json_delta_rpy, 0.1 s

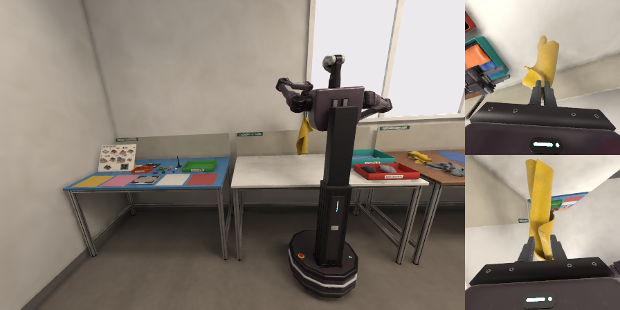R 570 -139 1160, 10 96 -26, -99 11 0, 32. L 568 28 1305, 22 -10 -97, 44 90 0, 5. Base. Camera -1311 560 1512, 95 10 -29, 9 -99 -6

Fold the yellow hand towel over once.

{"right": {"position": {"x": -1.4, "y": 6.3, "z": 2.5}, "rotation": {"roll": 0.0, "pitch": 0.0, "yaw": -1.9}, "grip": 0.33}, "left": {"grip": 0.00}}
